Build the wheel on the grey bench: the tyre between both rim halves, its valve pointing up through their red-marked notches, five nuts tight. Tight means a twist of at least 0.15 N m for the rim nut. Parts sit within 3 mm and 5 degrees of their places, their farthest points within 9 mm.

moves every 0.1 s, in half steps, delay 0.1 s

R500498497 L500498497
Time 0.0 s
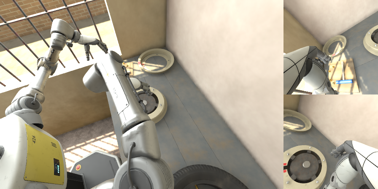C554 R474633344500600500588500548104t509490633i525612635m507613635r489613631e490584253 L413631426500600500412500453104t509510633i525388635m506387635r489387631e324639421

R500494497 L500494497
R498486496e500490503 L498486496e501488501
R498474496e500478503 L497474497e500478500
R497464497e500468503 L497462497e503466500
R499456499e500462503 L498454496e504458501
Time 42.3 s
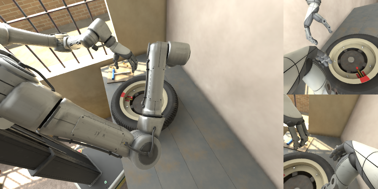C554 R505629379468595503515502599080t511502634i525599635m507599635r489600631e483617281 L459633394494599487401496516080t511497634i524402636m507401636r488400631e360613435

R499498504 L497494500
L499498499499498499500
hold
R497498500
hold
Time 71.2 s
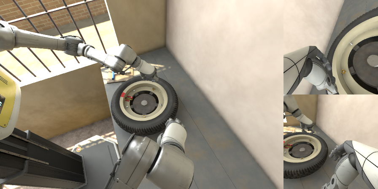C554 R503629294472594520559500581080t511502634i525599635m507599635r489600631e439618215 L488657393505598521403500524010t517468623i518430624m506453580r489456571e380612425

L401498599492410500500
L399500600492408500500
L399502597493408499500
L399502597493410496500
L396502598493410496500e444530484
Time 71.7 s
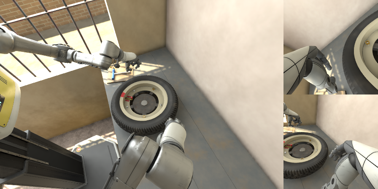C554 R503629294472594520559500581080t511502634i525599635m507599635r489600631e439618215 L461656420494599509418501443010t517468623i518430624m506453580r489456571e358623423

L395502599496408496500e453526483
L396500598497408494500e461524477
L398502596498410493500e466522474
L396504595498410493500e474518476
L407520586500418494500e483516477
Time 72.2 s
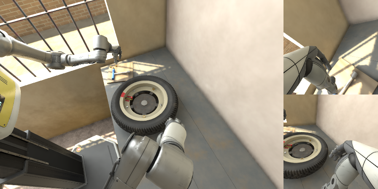C554 R503629294472594520559500581080t511502634i525599635m507599635r489600631e439618215 L431657448499600499496499400010t517468623i518430624m506453580r489456571e346629417

L428548572503432497500e493516478
L450568557503448500500e502514480
L468578541501464501500e508510480
L479574529501474501500e509508484
L482558519501480501500
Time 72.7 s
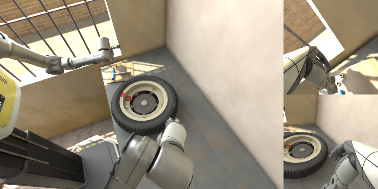C554 R503629294473594520559500581080t511502634i525599635m507599635r489600631e439618215 L421673461500600500533499406010t517468623i518430624m506453580r489456571e345632412

L486536512501488501500
L493514505
hold
hold
hold
hold
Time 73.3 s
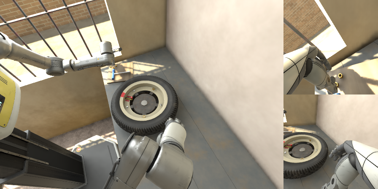C554 R503629294472594520559500581080t511502634i525599635m507599635r489600631e439618215 L420678462500600500538500407010t517468623i518430624m506453580r489456571e346633411

hold
L500500500
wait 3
L501512501
L507526504
L509532505
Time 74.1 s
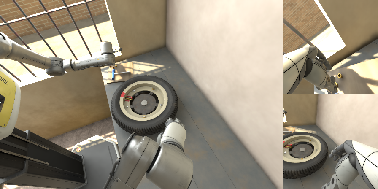C554 R503629294473594520559500581080t511502634i525599635m507599635r489600631e439618215 L421681463499600500538500407010t517468623i518430624m506453580r489456571e347633411

L507534504
L503530503
L500522500
L499510499
L496502499
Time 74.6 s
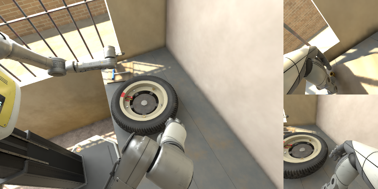C554 R503629294473594520559500581080t511502634i525599635m507599635r489600631e439618215 L423688463499600500538500407010t517468623i518430624m506453580r489456571e349633409

hold
Lt501496500i500503500
Lt501494500i500505500
Li500505500
Lt501494500i500505500
